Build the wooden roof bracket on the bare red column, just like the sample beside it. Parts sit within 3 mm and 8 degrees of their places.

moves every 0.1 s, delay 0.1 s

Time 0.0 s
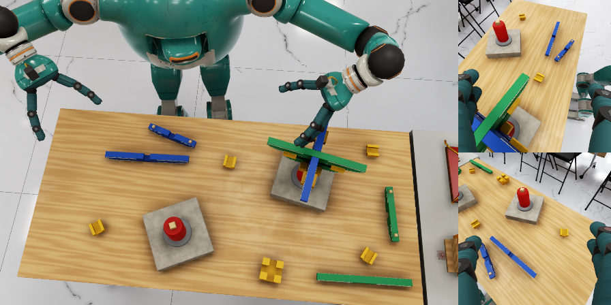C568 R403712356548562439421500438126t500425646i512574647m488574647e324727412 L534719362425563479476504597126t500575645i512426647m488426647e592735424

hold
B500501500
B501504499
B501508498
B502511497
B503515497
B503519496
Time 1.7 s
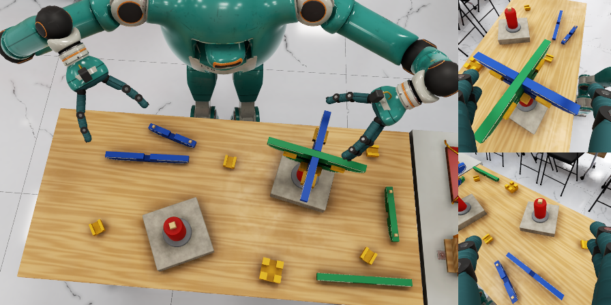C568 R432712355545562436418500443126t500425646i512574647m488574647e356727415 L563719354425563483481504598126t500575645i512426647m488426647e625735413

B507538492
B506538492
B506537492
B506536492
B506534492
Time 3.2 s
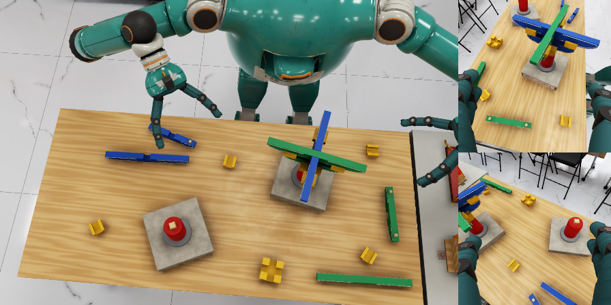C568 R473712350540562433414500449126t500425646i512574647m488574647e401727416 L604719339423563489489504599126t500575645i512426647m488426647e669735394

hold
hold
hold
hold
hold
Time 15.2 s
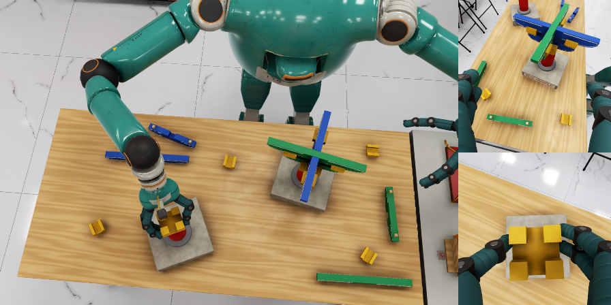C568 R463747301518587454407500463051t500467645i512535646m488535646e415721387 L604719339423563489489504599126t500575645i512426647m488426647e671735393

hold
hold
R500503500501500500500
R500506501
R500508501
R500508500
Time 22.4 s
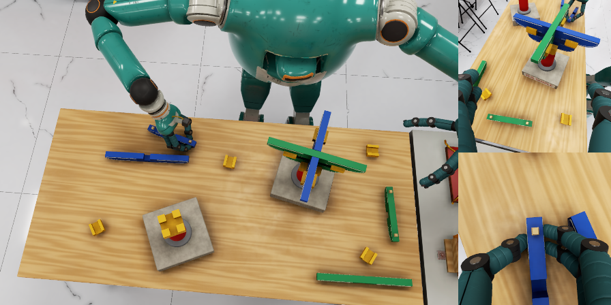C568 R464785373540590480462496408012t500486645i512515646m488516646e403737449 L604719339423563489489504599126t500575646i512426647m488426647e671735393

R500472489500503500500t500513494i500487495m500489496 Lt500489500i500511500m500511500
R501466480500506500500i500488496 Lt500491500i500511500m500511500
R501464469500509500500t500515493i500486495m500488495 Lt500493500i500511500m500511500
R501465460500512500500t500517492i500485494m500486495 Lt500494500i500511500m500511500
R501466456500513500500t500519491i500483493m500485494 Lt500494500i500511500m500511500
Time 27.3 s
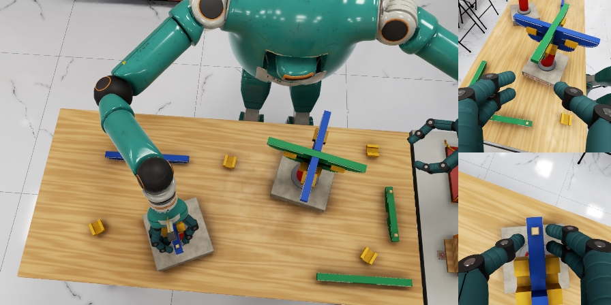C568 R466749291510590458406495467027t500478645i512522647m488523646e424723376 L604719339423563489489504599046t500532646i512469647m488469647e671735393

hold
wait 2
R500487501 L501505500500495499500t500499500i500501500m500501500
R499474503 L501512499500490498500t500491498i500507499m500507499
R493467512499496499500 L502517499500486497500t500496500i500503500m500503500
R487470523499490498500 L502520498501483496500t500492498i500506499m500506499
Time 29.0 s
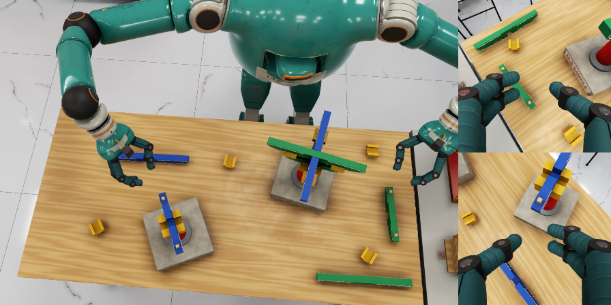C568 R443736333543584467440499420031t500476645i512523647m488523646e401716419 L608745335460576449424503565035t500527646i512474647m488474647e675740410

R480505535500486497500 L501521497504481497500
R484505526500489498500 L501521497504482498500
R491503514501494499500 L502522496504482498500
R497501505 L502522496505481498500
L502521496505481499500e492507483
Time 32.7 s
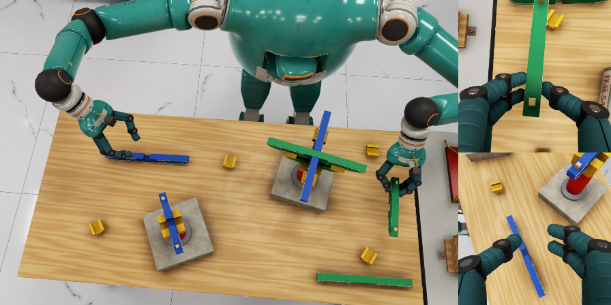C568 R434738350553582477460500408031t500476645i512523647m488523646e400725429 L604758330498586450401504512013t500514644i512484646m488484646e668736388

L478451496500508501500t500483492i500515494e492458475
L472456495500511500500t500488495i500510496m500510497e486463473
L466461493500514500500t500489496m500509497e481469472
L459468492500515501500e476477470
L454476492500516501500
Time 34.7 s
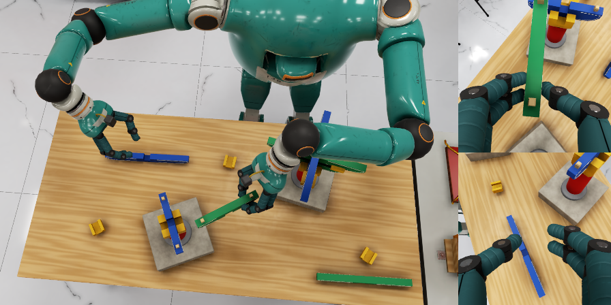C568 R434738350553582477460501408031t500476645i512523647m488523646e400726429 L503730313458586473451504587012t500514644i512485646m488484646e594710343

L449507491500505501500
L452509491500504501500
L457513493499503501500
L470516495
L484516496
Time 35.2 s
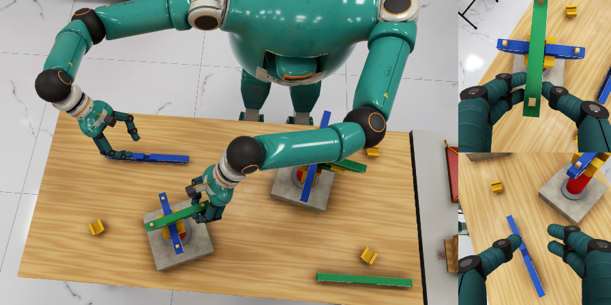C568 R434738350553582477460501408031t500476645i512523647m488523646e400726429 L476735308455586477460503591012t500514644i512485646m488484646e569707349

L495512497t500485493i500513495m500513495
L499506499t500488495i500510496m500510496
L500502500
Lm500510497
hold
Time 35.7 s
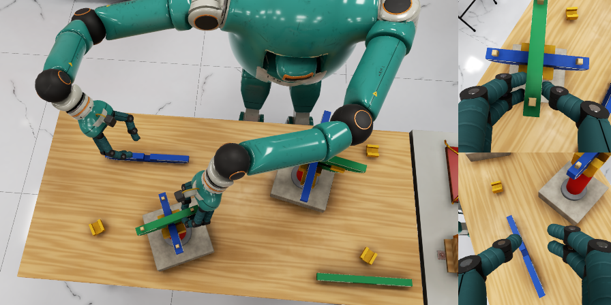C568 R434738350553582477460500408031t500476645i512523647m488523646e400726429 L472740307455586476460504591013t500514644i512484646m488484646e564709350

hold
L501502500500502501500
L502504500501503502500
L502504500e502508499
L501503499
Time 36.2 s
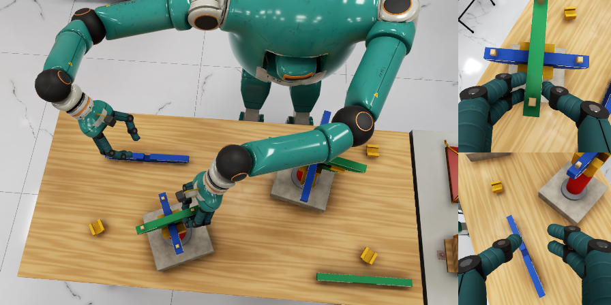C568 R434738350553582477460501408031t500476645i512523647m488523646e400726429 L472741307453585478462503592013t500514644i512484646m488484646e566710350

L499504500
L500504500
hold
hold
hold
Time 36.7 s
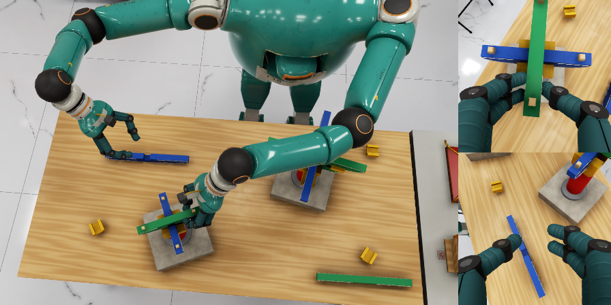C568 R434738350553582477460501408031t500476645i512523647m488523646e400726429 L472743307452585478462502592013t500514644i512484646m488484646e566712350

L500502500500500499500
L500504500
L499505500500499499500
L499505500
L500506500
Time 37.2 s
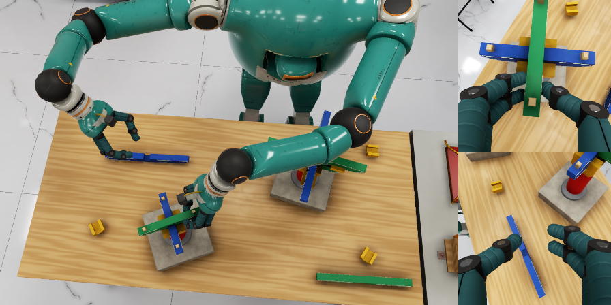C568 R434738350553582477460501408031t500476645i512523647m488523646e400726429 L472745307454586478461503592013t500514644i512484646m488484646e565712350

L500507501
L500508500
L500507500
L500505500
L500502500
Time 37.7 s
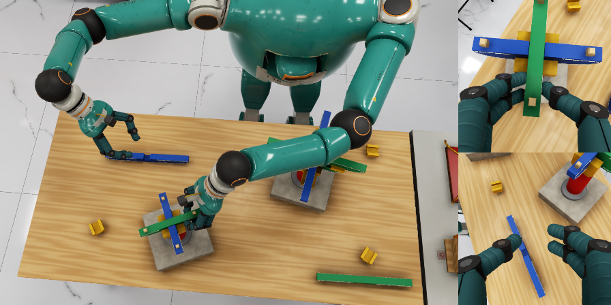C568 R434738350553582477460501408031t500476645i512523647m488523646e400725429 L472748307454586478461503592013t500514644i512484646m488484646e566714350

L500501500
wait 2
Lt500491496i500508497m500508497
Lt500497499i500503499m500503499
Lt500501500i500499500m500499500
Lt500502500i500498500m500498500
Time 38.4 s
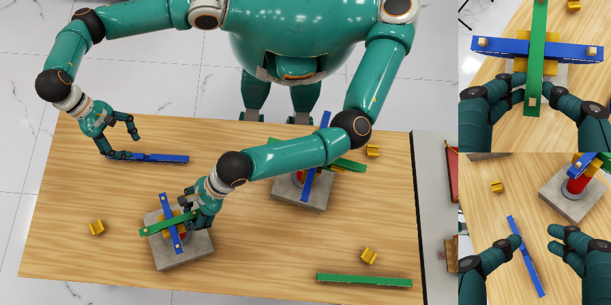C568 R434738350553582477460500408031t500476645i512523647m488523646e400725429 L472749307454586478461503592013t500515644i512484646m488484646e566715350

Lt500503500i500497500m500497500
Lt500504500i500496500m500496500
Lt500506500i500495500m500495500
Lt500506500
hold
Lt500502500
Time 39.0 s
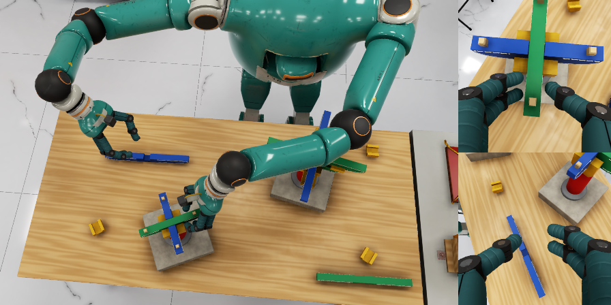C568 R434738350553582477460501408031t500476645i512523647m488523646e400725429 L472749307454586478461503592027t500522645i512478646m488478646e566715350

Lt500501501
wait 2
R493507490501504501500t500491500i500509500m500508500 L501487500i500499500
R486515480501508502500t500489500i500511500m500511500 L503473500
R480520472501512502500m500509500 L513465499500497501500
R476524467501515503500 L526467498500494501500
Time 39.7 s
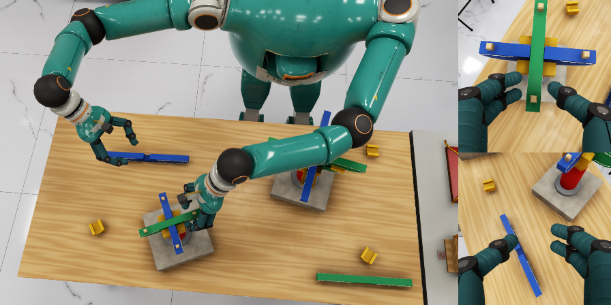C568 R431741345551583475454501411043t500469645i512530647m488529647e400725428 L473743307454586478461503592030t500524646i512477646m488477646e566712350

R474526464502517504500 L539478496500491501500
R474526463502517504500 L548492496500489501500
R474526463502516503500 L552498496500489501500e547513489
R474526464502516503500 L552499496500489501500
R474527464502517503500 L552500496500488501500
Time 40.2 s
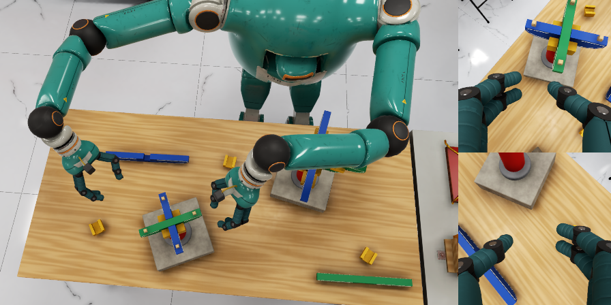C568 R417755326538586465431501428052t500465645i512534647m488534646e402725418 L495733306456585469446503584031t500524646i512476646m488477646e586711344

R475527465502516503500 L551498497500488501500
R480527471502513503500 L552499496501488501500
R486524479501510502500 L552499496500488501500
R491520487500506501500 L552499496500489501500
R496514494500503501500 L551499497500489501500
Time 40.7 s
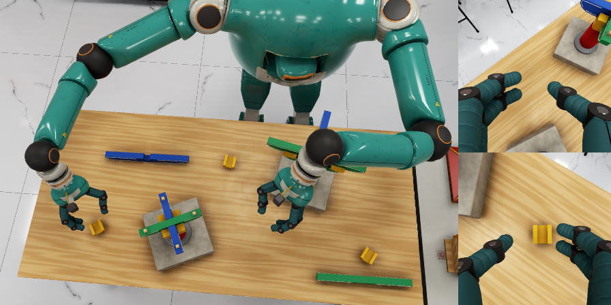C568 R405770309525589461415501448052t500465645i512534647m488534646e407730404 L524733303462583459428501569031t500524646i512476646m488477646e611715344

R499507498 L551499497500488501500
L552499496500488501500e537504513
L551499496500488500500
L551499496499488500500
L552499496499488501500
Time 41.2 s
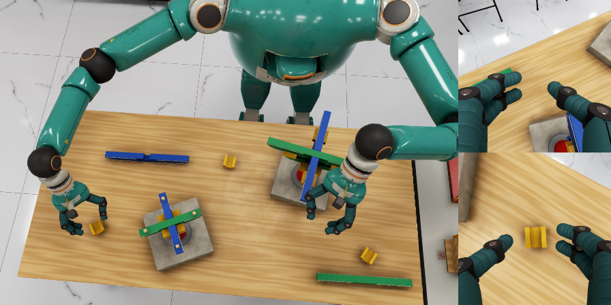C568 R404773307523589460413500450052t500465645i512534647m488534646e408731402 L552732301471582451414500552031t500524646i512476646m488477646e633717351

L552499496500489501500
L551499496500489501500
L550499496499488500500
L543499497499490500500
L532499497499492500500
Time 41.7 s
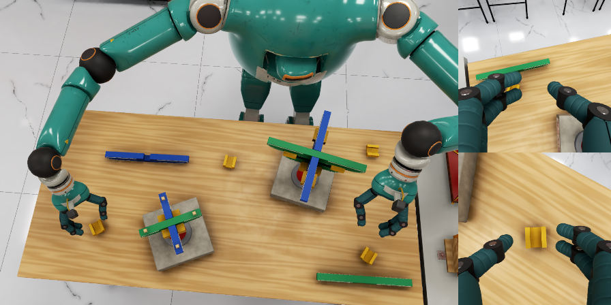C568 R404773307523589460413500450052t500465645i512534647m488534646e408731402 L581731299481581445405499531031t500524646i512476646m488477646e652715363

L517500498500496500500
hold
L500500500
hold
R500502500
R500511499
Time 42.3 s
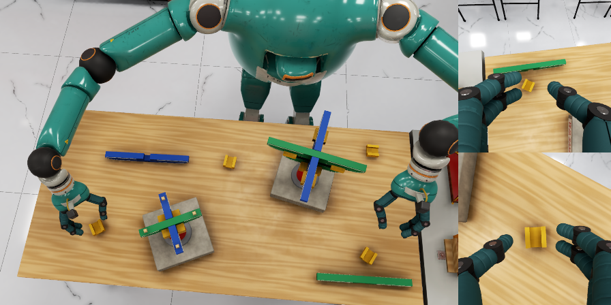C568 R404773307523589460413500450052t500465645i512534647m488534646e408731402 L590731299485581443403499525031t500524646i512476646m488477646e657714368

R500521498t500503500i500497500m500497500
R500523498
R501521499i500496500
R500517500t500502500
R500512500t500506499i500495499m500495499
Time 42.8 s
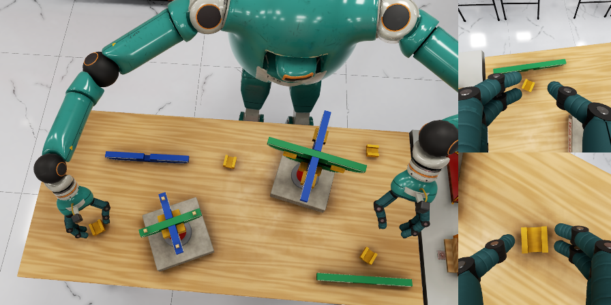C568 R404783306523589461413500450047t500467645i512532647m488531647e410735402 L590731299485581443403499525031t500524646i512476646m488477646e657714368

R500506500t500502500i500498500m500499500
Rt500505499i500495499m500495500
Rt500508498i500493498m500492499
R501502501
Rt500508499i500493499m500492499
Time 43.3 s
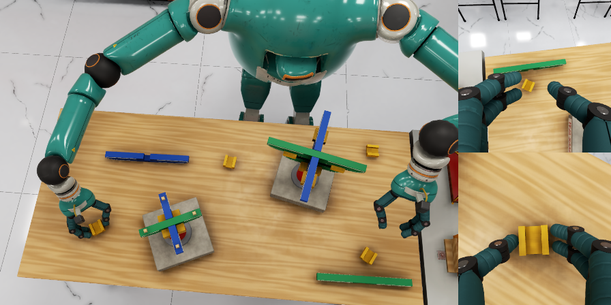C568 R404785306523589460413500450036t500474644i512525646m488528646e410736402 L590731299485581443403499525031t500524646i512476646m488477646e657714368

Rt500507499i500493499m500494499
Ri500493499m500493499
Rt500508498i500492499m500493499
hold
Ri500492498m500493499
Ri500491498m500492499
hold
R501498500
R502491500
R504480501t500507498i500494498m500495499e498495502
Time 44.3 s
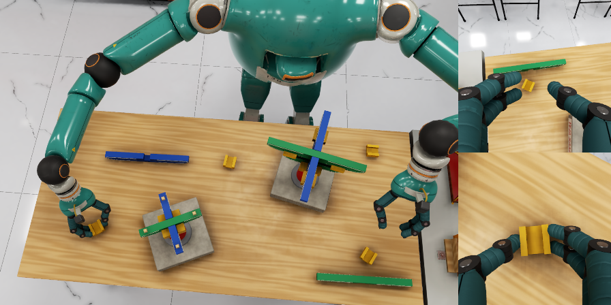C568 R404785306523589460413500450029t500476645i512523646m488524646e410736402 L590731299485581443403499525031t500524646i512476646m488477646e657714368

R509470502500501500500t500506499i500495499m500496499
R517465503500502500500
R525464504500503500500
R531465506500503499500
R534465506500503499500
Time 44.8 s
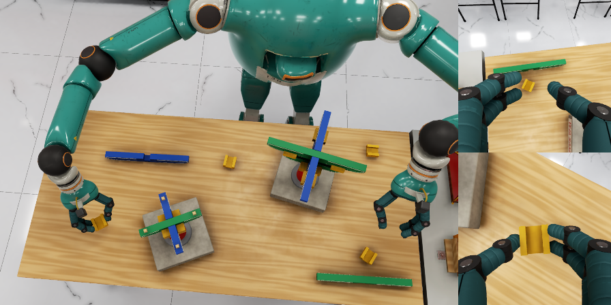C568 R411770308521589460412500453030t500476645i512523646m488524646e407731404 L590731299485581443403499525031t500524646i512476646m488477646e657714368

R534465506500504500500
R534466506500504500500
R535466506500503499500
R535466507500503499500e502491491
R535467507500504499500
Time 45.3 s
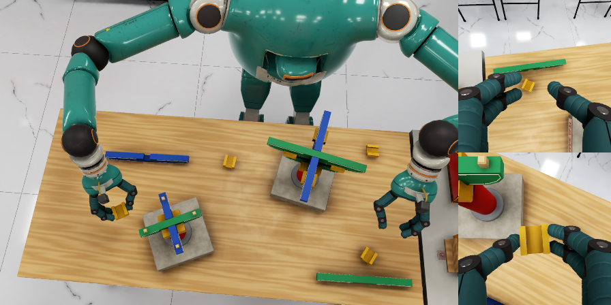C568 R430751312518589458409499459030t500476645i512523646m488524646e405723405 L590731299485581443403499525031t500524646i512476646m488477646e657714368

R535468506500504500500
R537472507500504500500
R539479507500503500500
R533492506501503499500
R522504504501502499500
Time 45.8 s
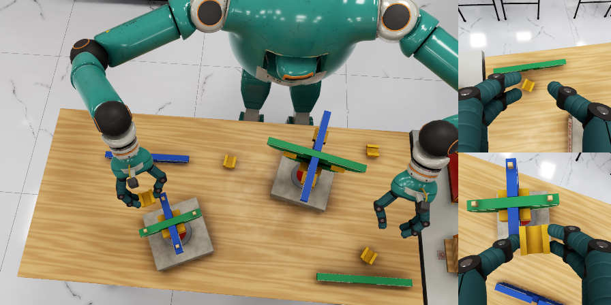C568 R450735316514589456406499466030t500476645i512523646m488524646e408718398 L590731299485581443403499525031t500524646i512476646m488477646e657714368

R512509502500501500500
R504508501
R501505500
hold
hold
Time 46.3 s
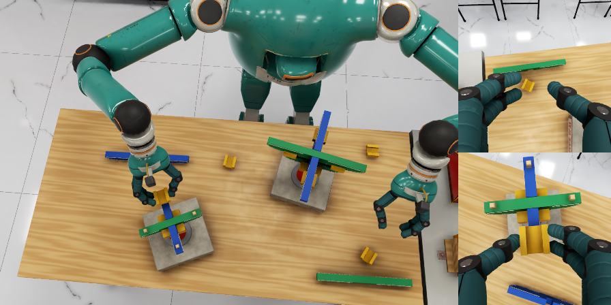C568 R456738317514589456405499468030t500476645i512523646m488524646e409720396 L590731299485581443403499525031t500524646i512476646m488477646e657714368

hold
R498503502500500499500
R498505504501499499500
R499505503
R500505500
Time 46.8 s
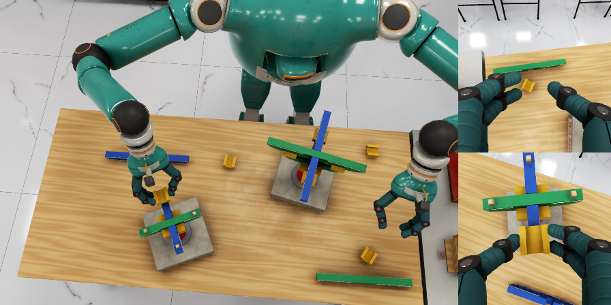C568 R456739318515589457405500468030t500476645i512523646m488524646e408720397 L590731299485581443403499525031t500524646i512476646m488477646e657714368

R500507500
R500508500
R500505500
R500503500
hold
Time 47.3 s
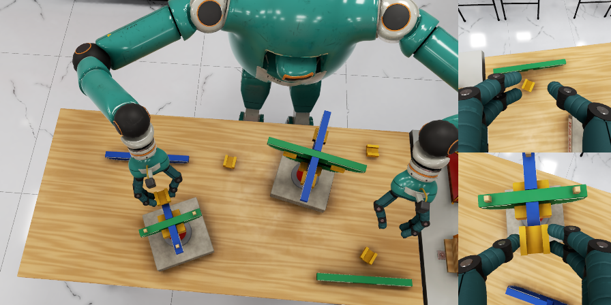C568 R456742318515589457405500468030t500476645i512523646m488524646e408721398 L590731299485581443403499525031t500524646i512476646m488477646e657714368

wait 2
Rt500503499i500497499m500498500
Rt500501500i500499500m500499500
Rt500498500i500502500m500501500
Rt500497500i500503500m500503500
Rt500496500i500504500m500504500
Rt500494500i500507500m500506500
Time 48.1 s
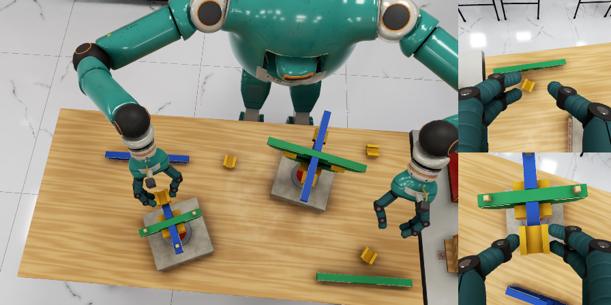C568 R456742318515589457405500468034t500474645i512525646m488525647e408722399 L590731299485581443403499525031t500524646i512476646m488477646e657714368

hold
hold
Rm500502500
Rt500499500
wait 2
R499486501 L502504507500504500500t500509500i500492500m500491500
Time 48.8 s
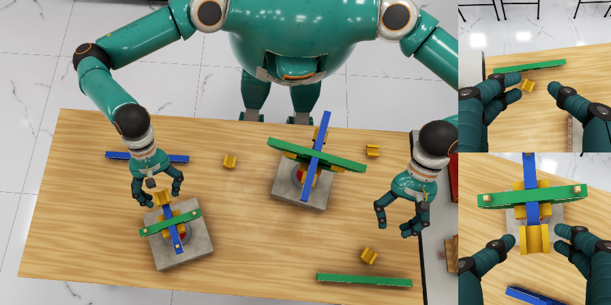C568 R456742318515589457405500468047t500468645i512531647m488531647e408722399 L590731299485581443403499525031t500524646i512476646m488477646e657714368

R497474504499500500500 L504509516501509500500t500511500i500490500m500489500
R490473516498499499500 L507512523502514499500
R481481528497497498500e485492535 L507515527502517499500
R477493533496496498500e486505542 L505514527502516499500
R478505533496495499500e489517543 L505513524502514499500e517500524
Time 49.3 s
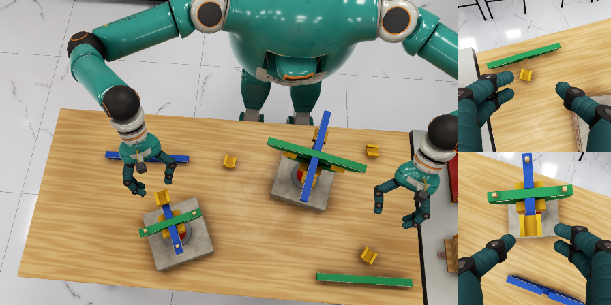C568 R451732325517588455406501466047t500468645i512531647m488531647e405717406 L592736308475582449410500543051t500535646i512467646m488467646e665714377

R477510534496495499500e493529543 L506513523501515499500
R475512537496495498500e498542543 L506516526502517499500
R474510538495496498500e504543539 L507515528502517499500
R477510533496497499500e507537532 L506517529502518499500
R484507523498498499500 L507516528502518498500
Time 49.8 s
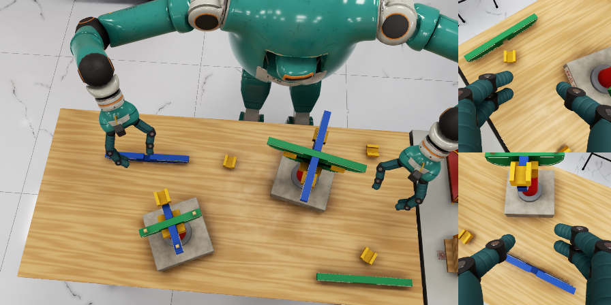C568 R438736344524583449410500457047t500468645i512531647m488531647e402734429 L595744323463584460427500568052t500535646i512466646m488466646e673711392

R493504510 L507516528502518498500
Re500502501 L507517529501518498500e507489523
L507517529501518498500
L506517529502518498500
L506516529501518498500
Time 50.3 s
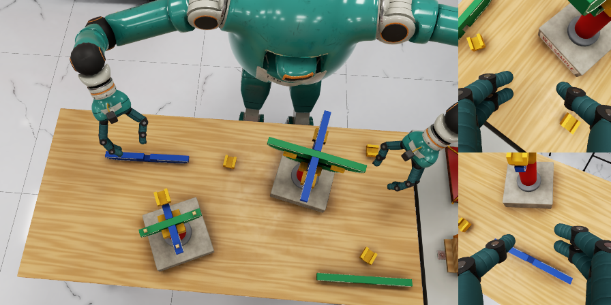C568 R434738350526581448410500456047t500468645i512531647m488531647e404740434 L598753339455586476454500589052t500535646i512466646m488466646e678705405

L507517529501518498500
L507517529501518498500
L506516529501518497500
L506517529500518497500
L505518527500517498500
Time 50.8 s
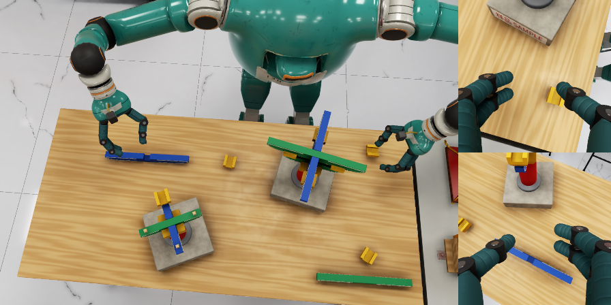C568 R434738350526581448410500456047t500468645i512531647m488531647e404740434 L601762355453588493486500599052t500535646i512466646m488466646e680714413

L504519523501514498500
L504519516501510498500
L502517509500506499500
L500511504
L500505502
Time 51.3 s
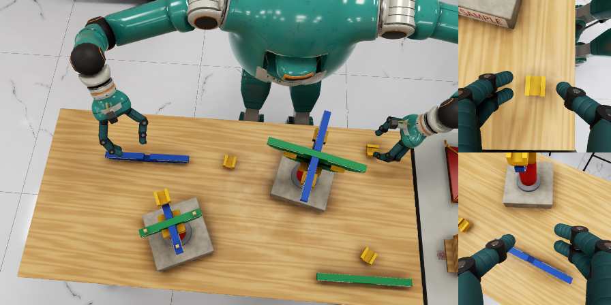C568 R434738350526581448410500456047t500468645i512531647m488531647e404740434 L603772366455589504509500600052t500535646i512466646m488466646e681721418

hold
hold
L500511499
L500522499t500497500i500503500m500503500
L500524500t500496499i500502500m500502500
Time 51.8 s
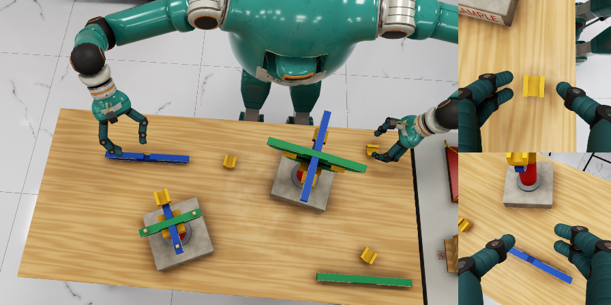C568 R434738350526581448410500456047t500468645i512531647m488531647e404740434 L603775367456590504510500600052t500535646i512466646m488466646e681722419

L500520500t500497500i500503500m500503500
L501516500t500498500i500501500m500501500
L500512500t500495499i500504499m500504499
L500507500t500499500i500501500m500501500
Lt500495499i500504500m500504500
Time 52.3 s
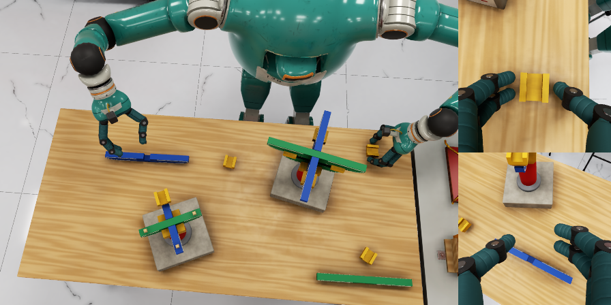C568 R434738350526581448410500456047t500468645i512531647m488531647e404740434 L603786367455589504510500600044t500531645i512469646m488469646e680726419

Lt500492498i500506499m500506499
Li500506499
R500500500 Lt500493499i500506499m500508499
Lt500494499i500506499m500507500
hold
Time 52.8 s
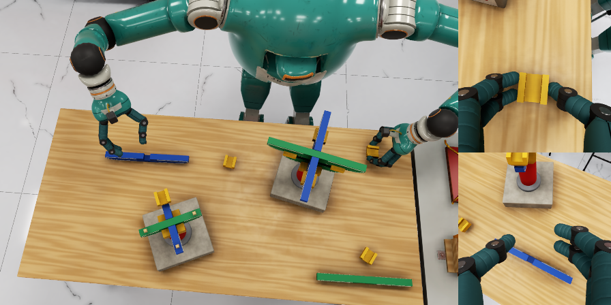C568 R434738350526581448410500456047t500468645i512531647m488531647e404740434 L603786366455589503510501600031t500523643i512475645m488474645e680727419

Lt500493499i500507499m500507500
Lm500507499
Li500507499m500508499
Lt500492498i500508499
hold
L500500502m500508499
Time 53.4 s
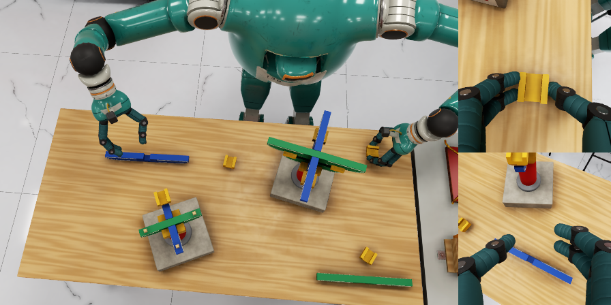C568 R434738350526581448410500456047t500468645i512531647m488531647e404740434 L603786366456590503509501600030t500522644i512476646m488475646e680726419

L499493501
L498484500
L494471497t500494498i500505498m500505499
L489462495500499500500
L481456491500498500500e498476477
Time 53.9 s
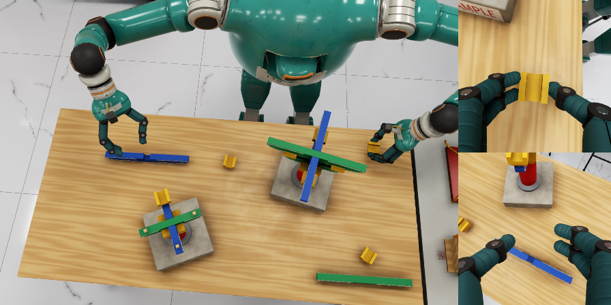C568 R434738350526581448410500456047t500468645i512531647m488531647e404740434 L601776366456590504509501600030t500523645i512476646m488476646e680723417

L475455489501497501500i500505499e494468469
L475459488501497500500e493467470
L476463489500497500500t500493498i500506499e491487471
L476463489500497501500t500491497i500508498m500507498e489514466
L475461488500497501500t500494498i500505499m500505499e483527457
